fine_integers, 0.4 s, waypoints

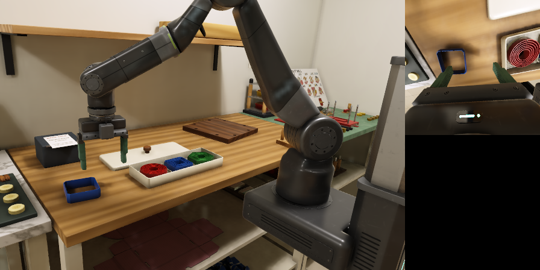R 418 426 942, 0 -1 -100, -15 -99 1, 96. Base. Camera -310 741 1270, 70 -65 -30, -66 -75 6
41846,42621,94244,31271,-2410,33,9592,0,0,0

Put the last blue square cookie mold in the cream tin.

42341,48622,92505,31244,-3009,-74,9592,-1,22,0
